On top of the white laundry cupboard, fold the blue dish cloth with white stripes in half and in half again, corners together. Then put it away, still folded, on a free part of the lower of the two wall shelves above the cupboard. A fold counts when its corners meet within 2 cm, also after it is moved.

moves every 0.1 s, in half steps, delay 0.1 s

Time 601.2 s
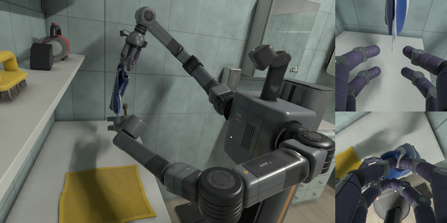C520 R449534510468594489510515598000t522503673i522522674m478504677r478492677e543531568 L448604487457534584589500545039t522529676i522471676m478471676r478530676e544581349

L486508535
L489508535
L490506531500498500500
L493502518
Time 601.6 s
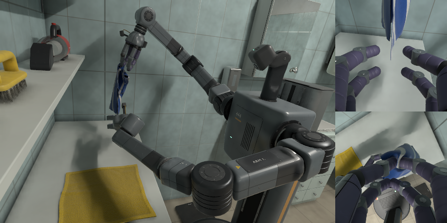C520 R449534511468594489510515598000t522503673i522522674m478504677r478492677e543531568 L445606495458534584589500545039t522529676i522471676m478471676r478530676e541583357

L498500506
hold
hold
hold
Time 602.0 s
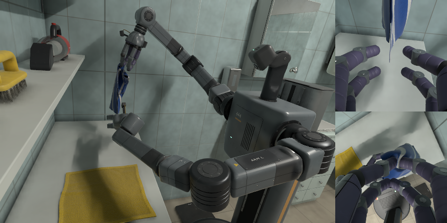C520 R449534511468594489510515598000t522503673i522522674m478504677r478492677e543531568 L445606497457534583589500546039t522529676i522471676m478471676r478530676e540583359

hold
hold
hold
hold
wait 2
